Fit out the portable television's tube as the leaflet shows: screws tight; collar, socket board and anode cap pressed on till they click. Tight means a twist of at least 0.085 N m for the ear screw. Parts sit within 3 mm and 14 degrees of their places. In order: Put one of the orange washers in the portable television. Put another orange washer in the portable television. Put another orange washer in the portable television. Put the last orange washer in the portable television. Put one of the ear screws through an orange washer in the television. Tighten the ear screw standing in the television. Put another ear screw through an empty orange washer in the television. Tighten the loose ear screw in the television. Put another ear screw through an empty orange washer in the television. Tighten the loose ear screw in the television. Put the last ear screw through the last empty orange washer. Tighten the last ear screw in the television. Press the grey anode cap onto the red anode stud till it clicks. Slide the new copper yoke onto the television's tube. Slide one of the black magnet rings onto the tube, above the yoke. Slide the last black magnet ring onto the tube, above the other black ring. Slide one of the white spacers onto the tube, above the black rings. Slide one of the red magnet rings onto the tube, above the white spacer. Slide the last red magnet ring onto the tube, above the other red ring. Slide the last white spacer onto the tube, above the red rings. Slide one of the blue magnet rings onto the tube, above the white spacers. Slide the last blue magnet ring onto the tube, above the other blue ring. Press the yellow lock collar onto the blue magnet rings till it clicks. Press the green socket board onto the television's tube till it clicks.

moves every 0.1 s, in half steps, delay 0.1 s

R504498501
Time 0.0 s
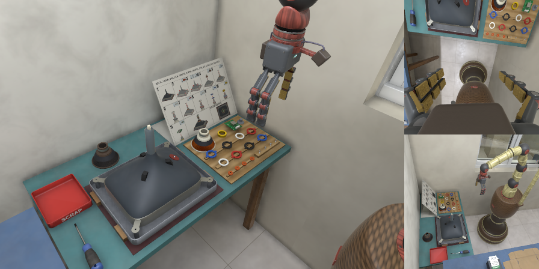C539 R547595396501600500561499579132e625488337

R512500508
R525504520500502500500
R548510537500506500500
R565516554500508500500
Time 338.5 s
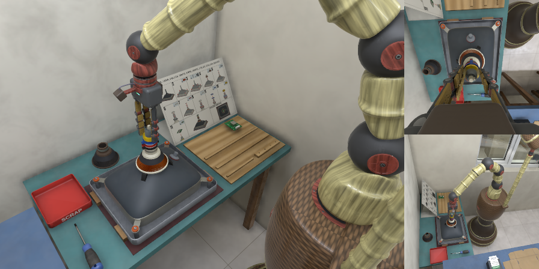C539 R465640424500600500568500426042e544510389

R503522499
R503524499
R503520499
R504508501
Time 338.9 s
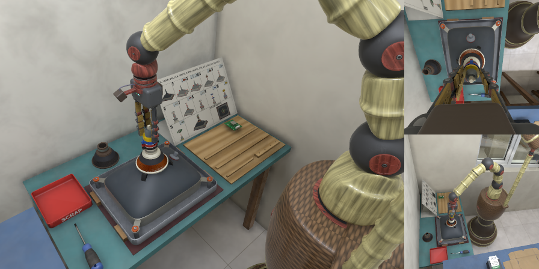C539 R464640424500600500568500426042e543511390

R504498501
R504492501
R506486499
hold
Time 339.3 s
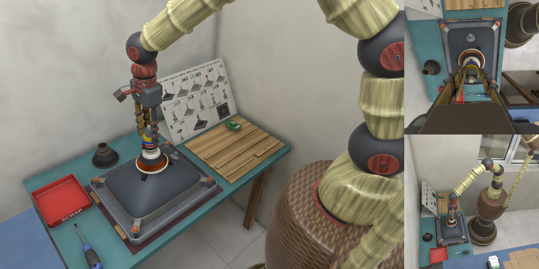C539 R464640424500600500568500426042e544510389

hold
R504490501
R504494501500500500513
R504496501
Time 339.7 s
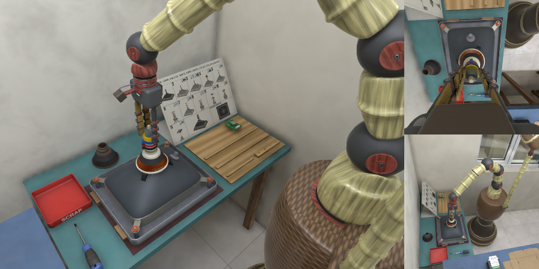C539 R464640424500600500568500426042e544510389

hold
hold
hold
hold
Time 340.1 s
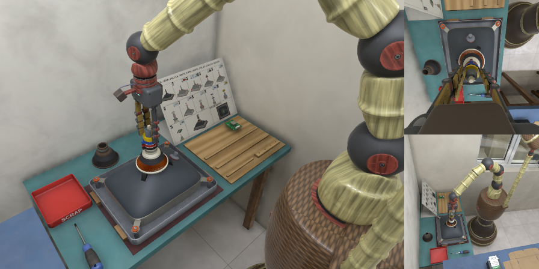C539 R465640424500600500568500426053e544510389

hold
hold
hold
R510482507
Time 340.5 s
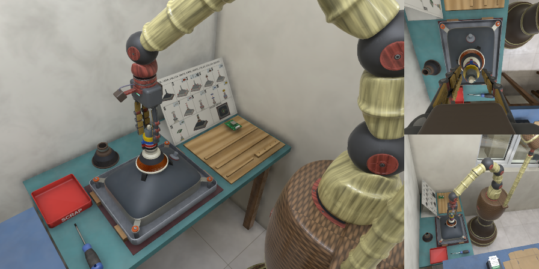C539 R465640424500600500568500426055e544510389

R522468517
R549472542
R573488566500498500500
R585506581500492500500
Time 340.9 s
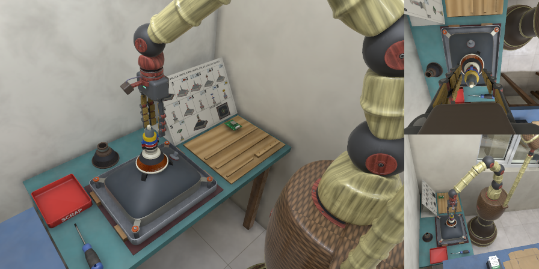C539 R475637434500600500568500427055e550507391

R581516584500484500481
R578530581501472498500
R571538581503462499500
R569542583503458499500
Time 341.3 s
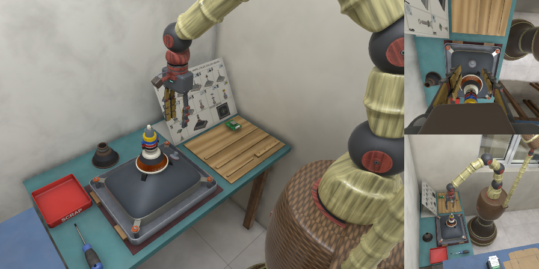C539 R489642449500600500580500440053e555507399

R569544583503458499500
R569544583501458498500
R568544585501456498500
R568544585503456499500
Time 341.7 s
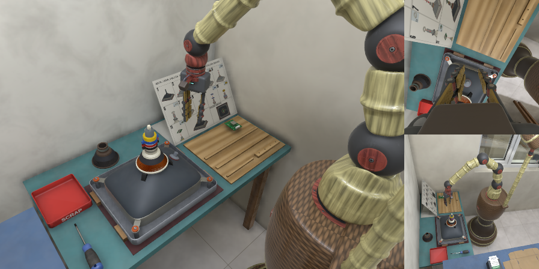C539 R504653468500600499596500471036e557512410

R569546583503456499500
R568544582503458499500
R568544582503458499500
R568544582503456499500
